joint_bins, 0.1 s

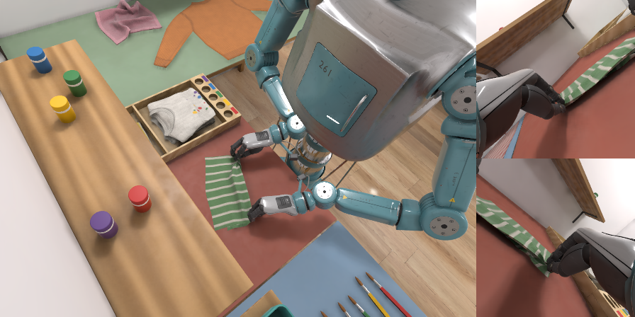R joints 11 17 -79 99 -58 -100 101, 329 -104 28, 48 -22 -85, 77 -36 53, 0, tips 12 37 125, 21 48 125, 5 51 126. L joints 15 37 -64 102 -52 -33 89, 417 87 26, 48 -23 -85, -77 36 -53, 0, tips 16 -36 125, 21 -49 125, 3 -43 123. Torso joints 352. Base. Camera 715 248 866, -39 -35 -85, -79 61 11

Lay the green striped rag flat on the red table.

128 127 128 128 128 128 128 0 127 119 133 129 137 133 127 135 130 128 129 128 129 128 128 128 0 127 137 133 130 118 133 127 122 131 128 128 128 128
